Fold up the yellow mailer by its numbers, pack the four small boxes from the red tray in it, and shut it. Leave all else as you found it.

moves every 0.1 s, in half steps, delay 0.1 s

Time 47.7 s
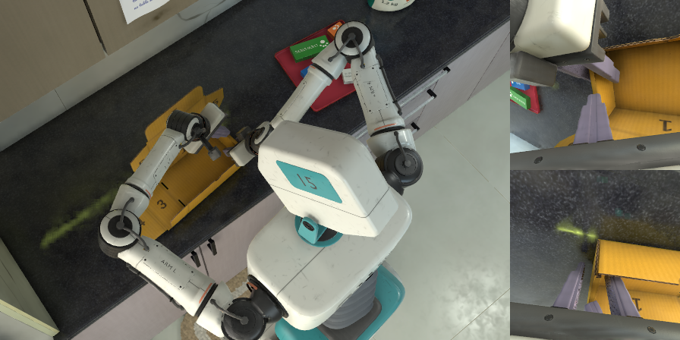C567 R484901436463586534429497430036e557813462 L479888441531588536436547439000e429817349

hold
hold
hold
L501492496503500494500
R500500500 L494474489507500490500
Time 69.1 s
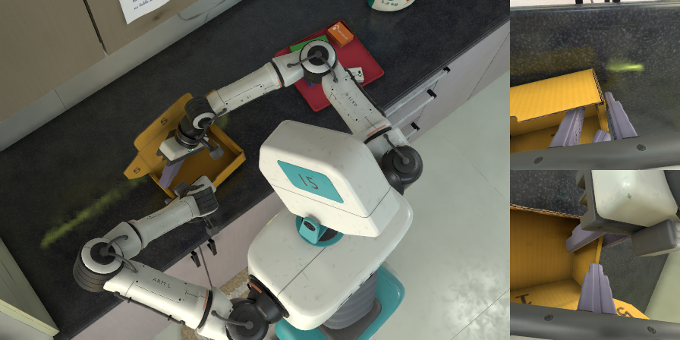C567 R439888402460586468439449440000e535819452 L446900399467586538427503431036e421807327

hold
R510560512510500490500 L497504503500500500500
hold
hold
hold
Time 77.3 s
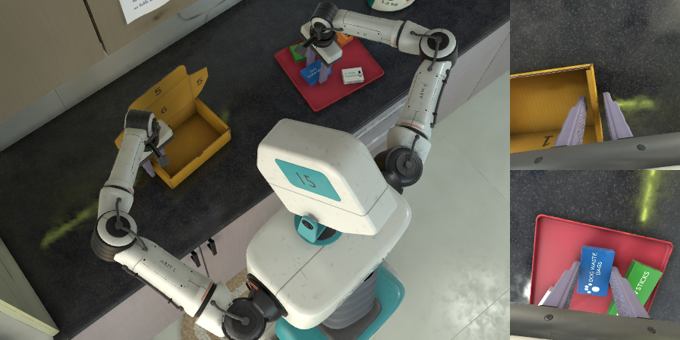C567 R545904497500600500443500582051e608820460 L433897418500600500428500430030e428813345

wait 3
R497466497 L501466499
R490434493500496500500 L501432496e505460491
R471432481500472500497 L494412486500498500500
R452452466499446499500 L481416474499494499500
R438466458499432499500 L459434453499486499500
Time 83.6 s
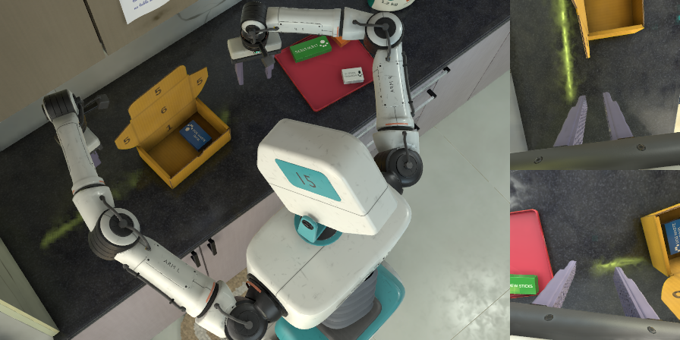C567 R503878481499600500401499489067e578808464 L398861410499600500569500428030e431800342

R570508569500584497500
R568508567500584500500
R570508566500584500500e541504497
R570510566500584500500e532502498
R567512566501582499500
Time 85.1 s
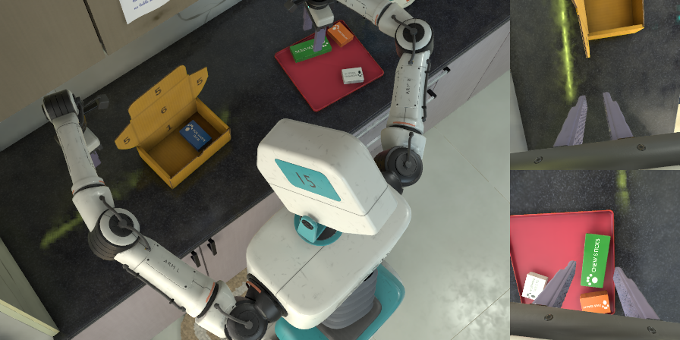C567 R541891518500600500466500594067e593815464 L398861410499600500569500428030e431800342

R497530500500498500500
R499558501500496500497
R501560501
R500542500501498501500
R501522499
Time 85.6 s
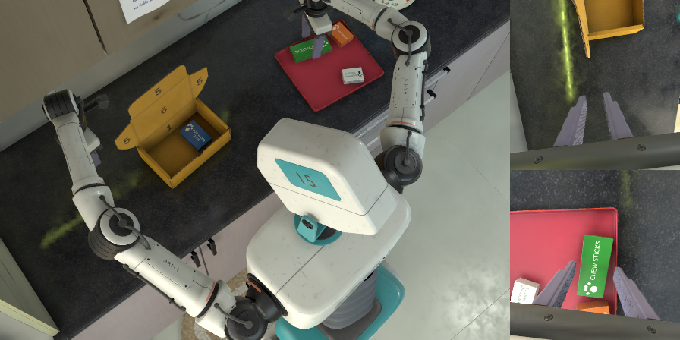C567 R541902518500600500464500593065e592820465 L398861410499600500569500428030e431800342

R501506499500500500497
hold
R499500499500500500497
R500500500
R500500500500500500497
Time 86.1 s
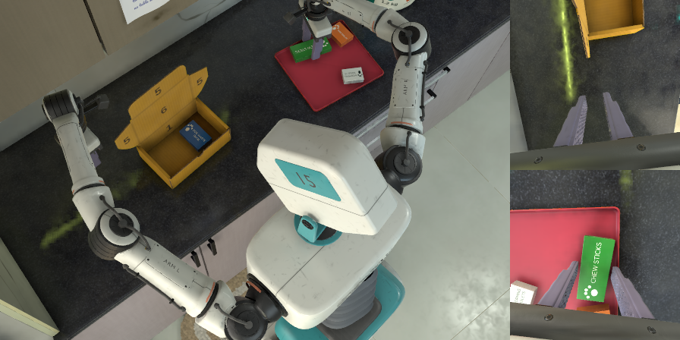C567 R541903518500600500464500593059e593820465 L398861410499600500569500428030e431800342

hold
R500500500500500500497
hold
R500500500500500500497
hold
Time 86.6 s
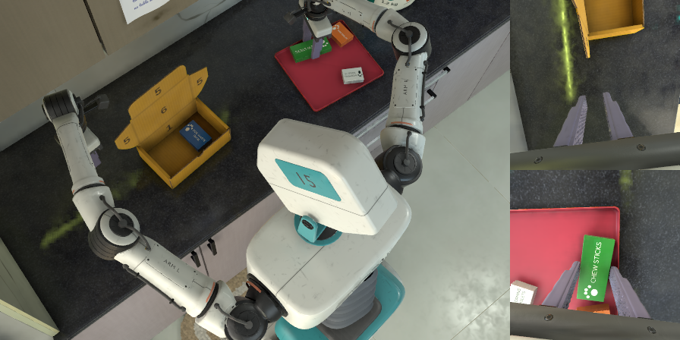C567 R541903518500600500464500593050e593820465 L398861410499600500569500428030e431800342

R500500500500500500497
hold
R500500500500500500497
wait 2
R496464496e500478497
R490432490500494500500
R472432474500470500500
R458454455500444500500
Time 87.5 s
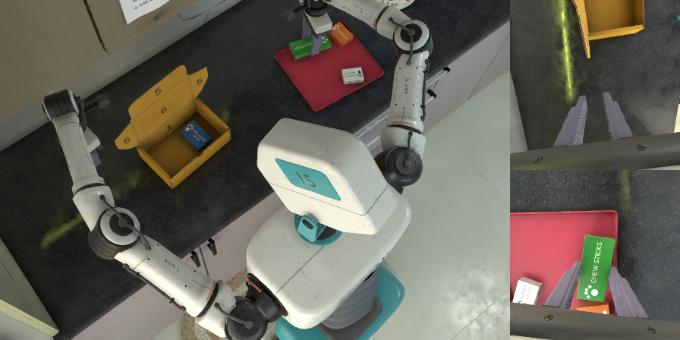C567 R539894516500600500460500592049e593815464 L398861410499600500569500428030e431800342

R445470442500428500500
R440476435500424500500
R437480433499424499500
R436480434499424499500
R436480434500422500500e469484501
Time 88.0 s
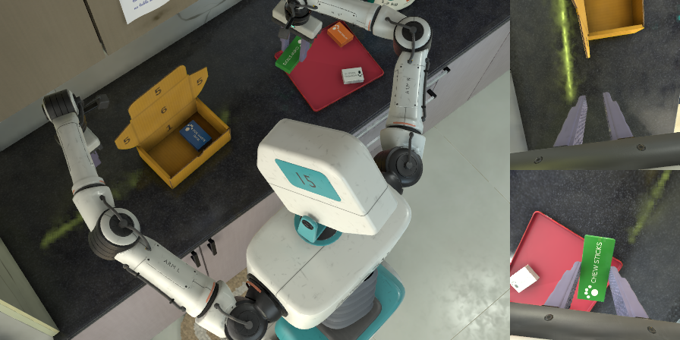C567 R524886499500600501411500545049e589812464 L398861410499600500569500428030e431800342

R437480433499422501500e465480500
R437480433497424500500
R436480434499424499500
R436482434500424500500
R436482434499426501500
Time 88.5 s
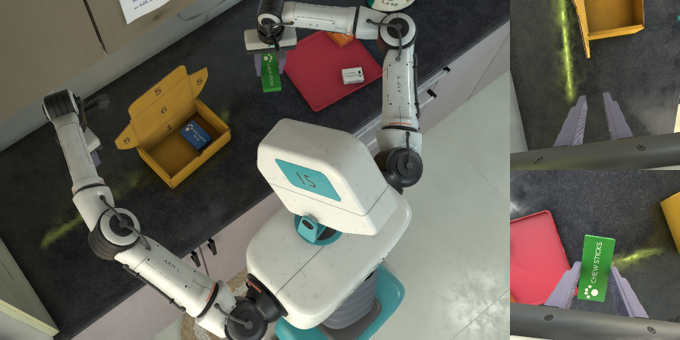C567 R506881481501600500404501473049e577808464 L398862410499600500569500428030e431800342

R433486434499432501500
R427490434500442500500
R419494432500466500500e422488484
R412498428e413486476
R406502428
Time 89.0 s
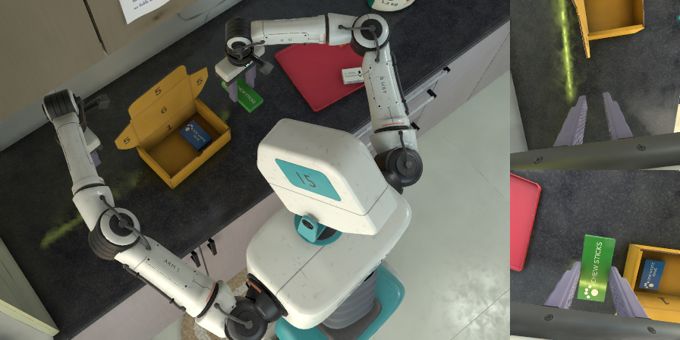C567 R486878463500600500428500431049e558806460 L398861410499600500569500428030e431800342

R403506428
R403506428
R404506426
R404506426
R407506429
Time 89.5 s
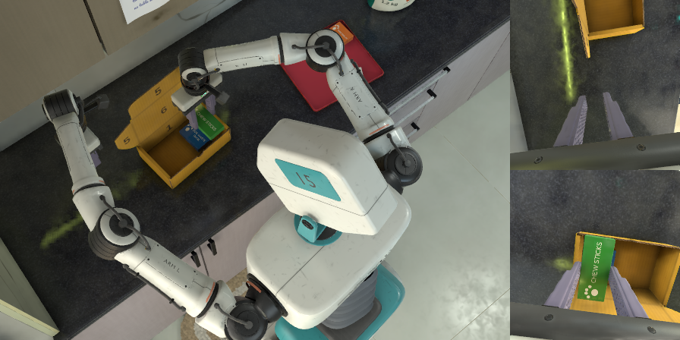C567 R459880442501600500427501431049e531809447 L398861410499600500569500428030e431800342

R426506441
R446502458
R470500480
hold
hold
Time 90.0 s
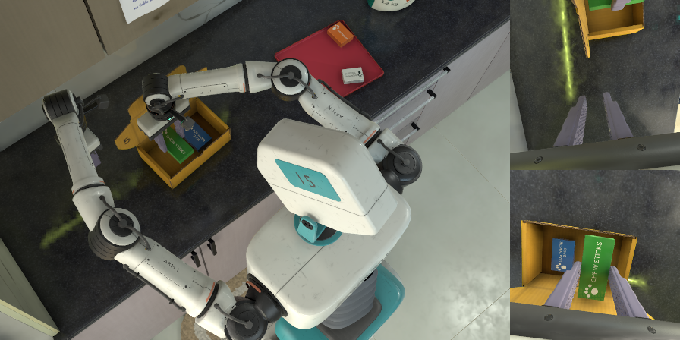C567 R444881430500600500427500431049e519812435 L398861410499600500569500428030e431800342

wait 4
R500498500
hold
hold
hold
R497524503
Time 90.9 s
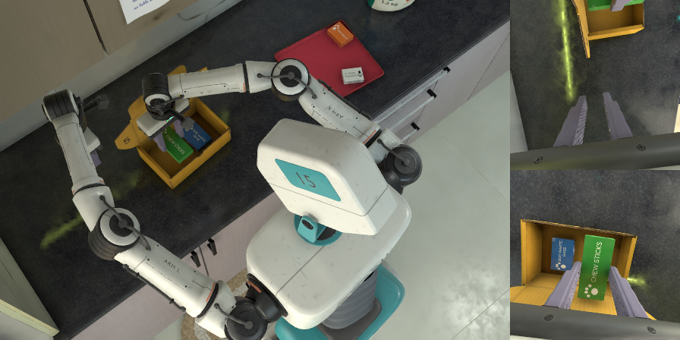C567 R444881431500600500427500431049e519812436 L398861410499600500569500428030e431800342

R495552506e493522499
R496568504e494526500
R499568501
R500560500
R499548501
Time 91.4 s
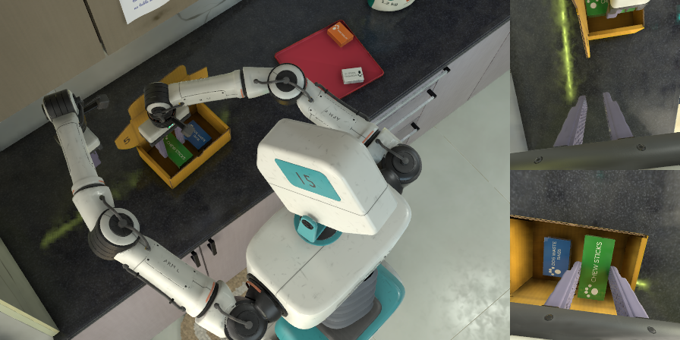C567 R443896431500600500427500431049e518819436 L398861410499600500569500428030e431800342

R497534506
R495524506500500500514
R496512504
R499506501
hold
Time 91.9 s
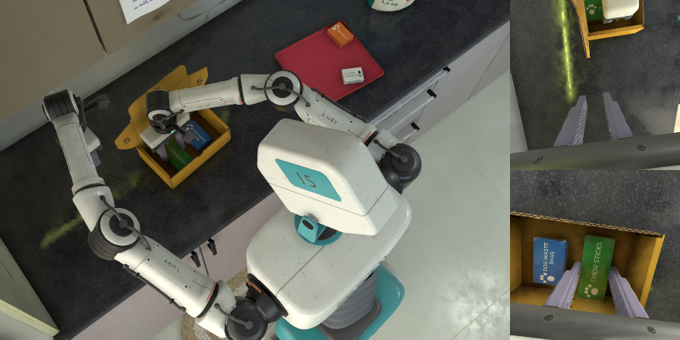C567 R443903433500600500427500431063e517823435 L398861410499600500569500428030e431800342

hold
hold
hold
R501464499
R503426497
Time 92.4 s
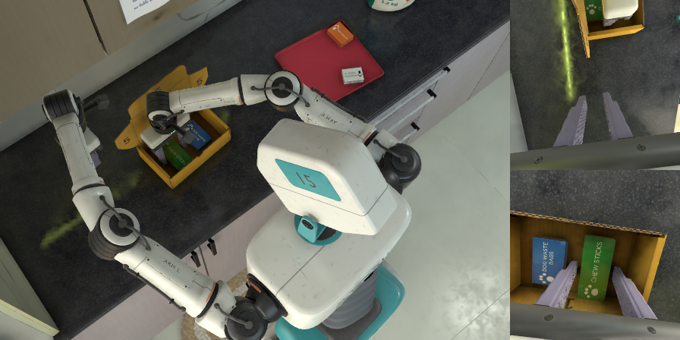C567 R443900433500600500427500431063e517821435 L398862410499600500569500428030e431800342

R507398498
R519394507
R549420533
R580456559
R594482575
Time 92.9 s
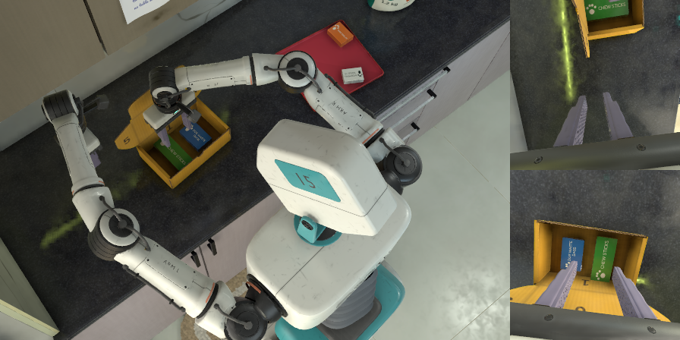C567 R453878439500600501427500431063e528808444 L398861410499600500569500428030e431800342

R597494578e595482565
R598500576
R598498576
R597500578
R597500578500504497519
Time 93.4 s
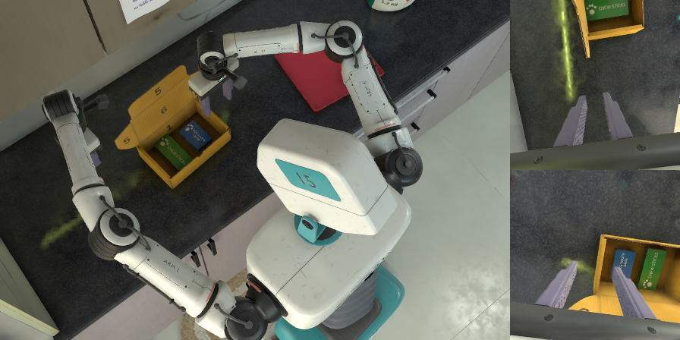C567 R479877460499600500427500431063e555806459 L398861410499600500569500428030e431800342

R597502578500528497500e591500523
R596504579500552500500e587500516
R596506579500564500500e584504510
R596508579499566499500
R593506579500566497500
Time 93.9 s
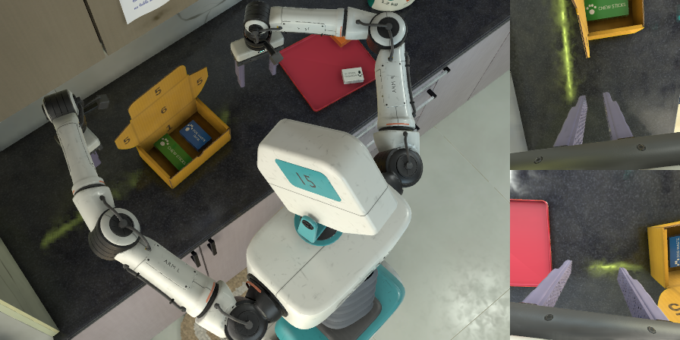C567 R506878482499600500405499470082e579808464 L398861410499600500569500428030e431800342

R594506581501568499500
R594506581501568499500
R594508581500566500500e555510494
R593508579500566500500e544508494
R593508579501566499500e535510495
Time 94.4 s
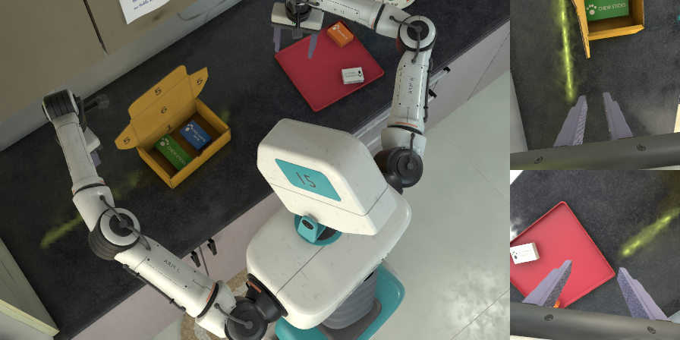C567 R532880504499600500406499534082e595811463 L398861410499600500569500428030e431800342

R596508579501566499500
R594510578501564499500
R591524578501552499500
R584536574501536499500
R570540560500520500500
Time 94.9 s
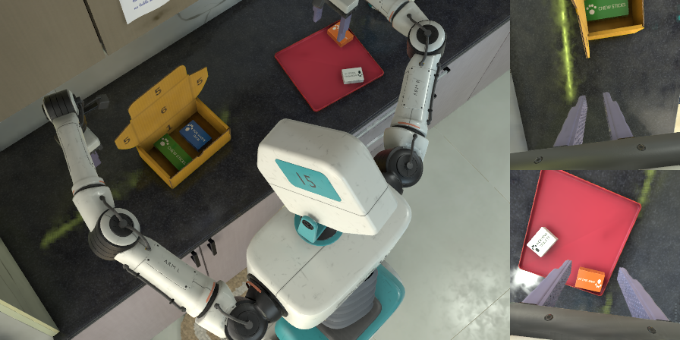C567 R557885525500600500436500576082e599816463 L398861410499600500569500428030e431800342

R549538541
R523522522
R506506508
hold
hold
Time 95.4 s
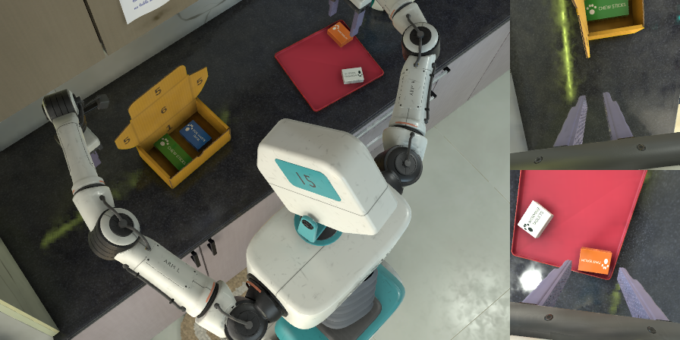C567 R564890531500600500438500578082e598819464 L398861410499600500569500428030e431800342

hold
hold
R500530500
R500558500501502499497
R500560500
R500544500500502500500
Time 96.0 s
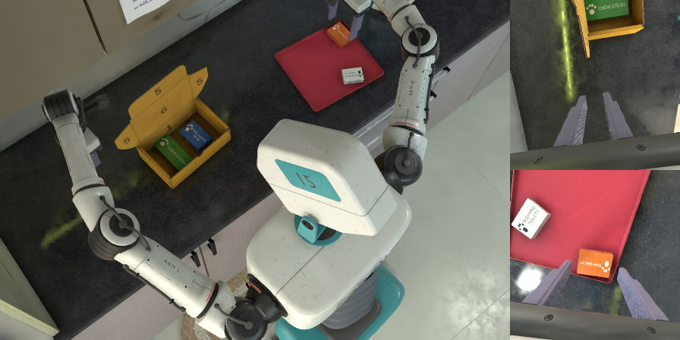C567 R564898531501600500438500579082e598822464 L398861410499600500569500428030e431800342

R499522499
R500506500
R500500500500500500497
hold
R500500500500500500497
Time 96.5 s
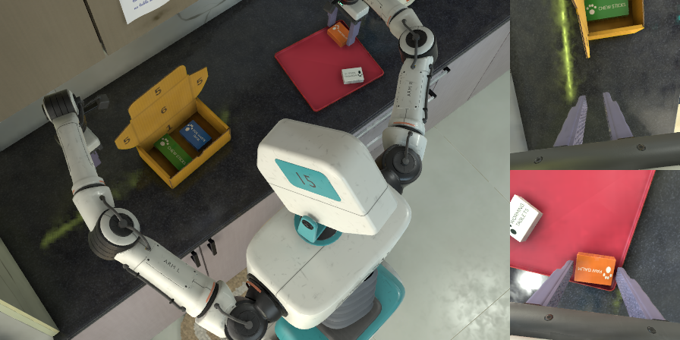C567 R564903530500600500439500579076e597823464 L398861410499600500569500428030e431800342

hold
R500500500500500500497
hold
R500500500500500500497
hold
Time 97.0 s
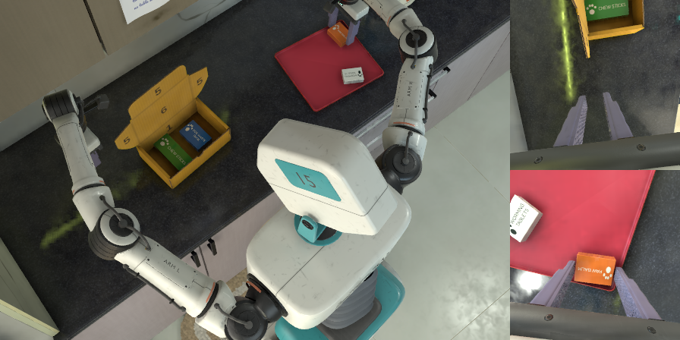C567 R564903530500600500439500579067e597823464 L398861410499600500569500428030e431800342

R500500500500500500497
hold
R500500500500500500497
hold
R500500500500500500497
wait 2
R496464496e503478497
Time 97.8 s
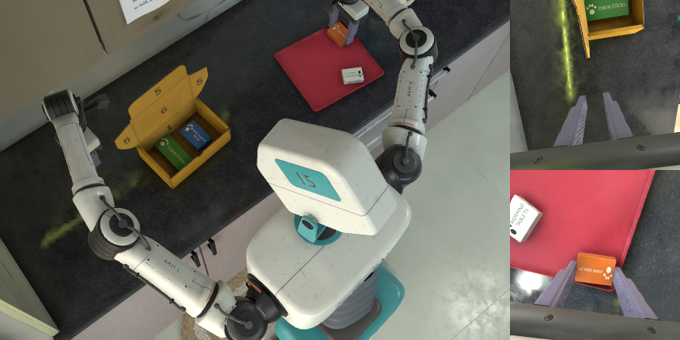C567 R564903530500600500439500579064e597823464 L398861410499600500569500428030e431800342

R487430488500496500500
R456430462501472501500
R429454436500446500500
R416470423499436499500
R411478419499436499500
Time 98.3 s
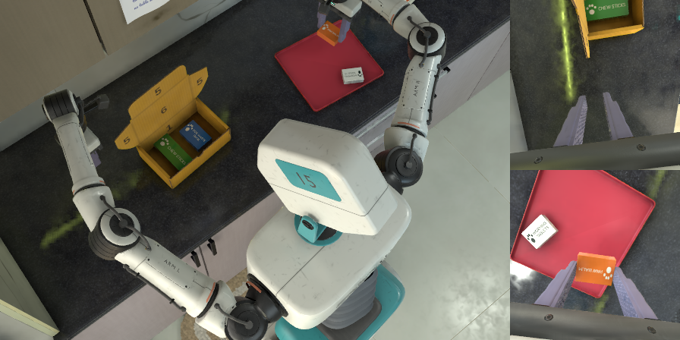C567 R550888518500600501416500555064e601816462 L398861410499600500569500428030e431800342

R408480416499438501500
R408480416499438501500e475480504
R411482416499436501500e465478505
R410482418497436500500e458478504
R410480418497438500500
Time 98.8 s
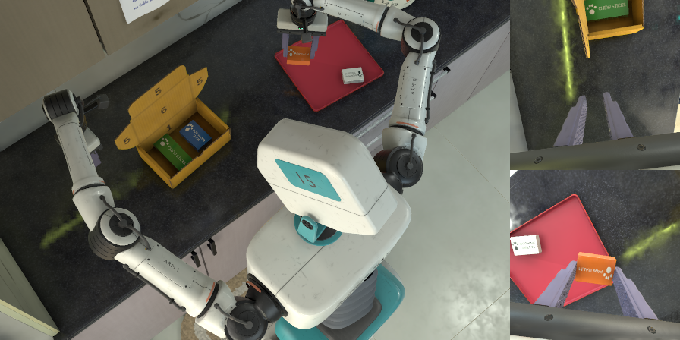C567 R526883495500600500400500497064e593811463 L398861410499600500569500428030e431800342

R410480418500438500500
R410482418500438500500
R410482418499438501500
R408484419499440501500
R407488421499448501500e416484490
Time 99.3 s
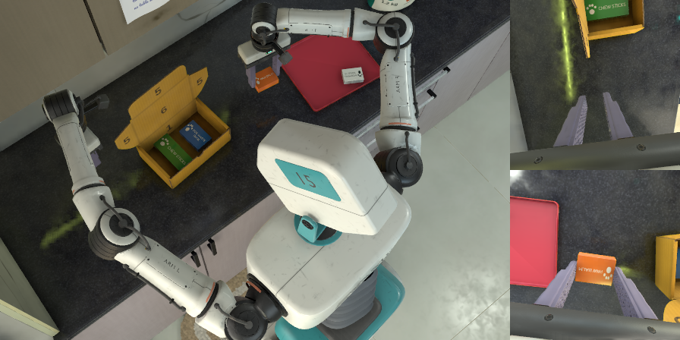C567 R501878473500600501419501442064e575807464 L398861410499600500569500428030e431800342

R403494425500470500500e409484483
R402498429500490500500e403490477
R400504428e403498472
R399506429e403502463
R400506428e404506456
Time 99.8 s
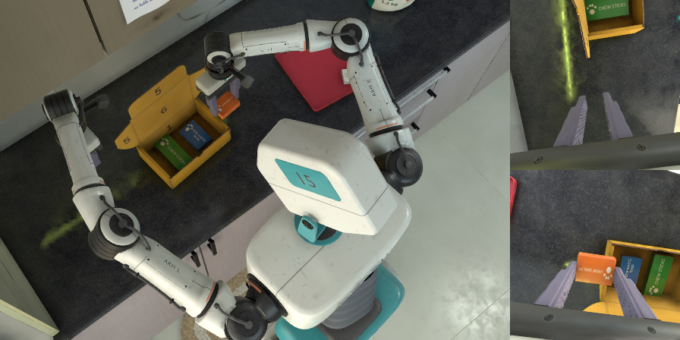C567 R474878453501600500428501431064e548805456 L398861410499600500569500428030e431800342

R402506426e404508448
R402506426
R406508428
R422506440
R442504456
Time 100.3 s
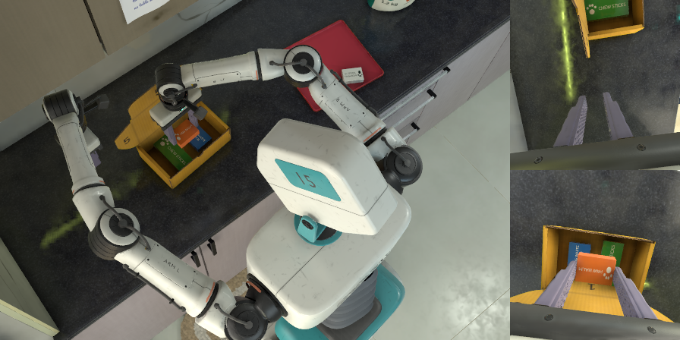C567 R448880433501600500427501431064e522810439 L398862410499600500569500428030e431800342

R468500478
hold
hold
hold
R499528504
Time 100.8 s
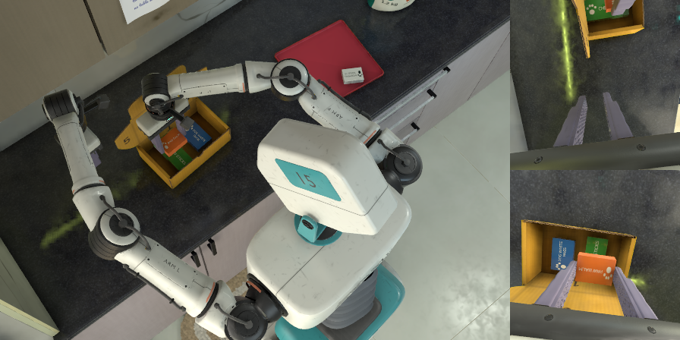C567 R444880431500600500427500431064e519811435 L398861410499600500569500428030e431800342

R496558507
R497568506
R497562500
R500548500
R500532500500500500515
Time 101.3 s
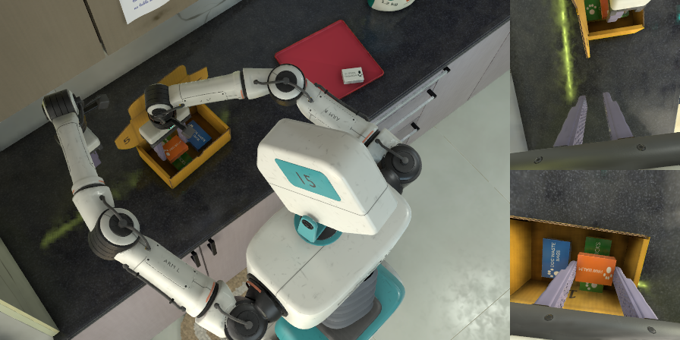C567 R444896431500600500427500431064e518819436 L398861410499600500569500428030e431800342

R500516500
hold
R500500500
hold
hold
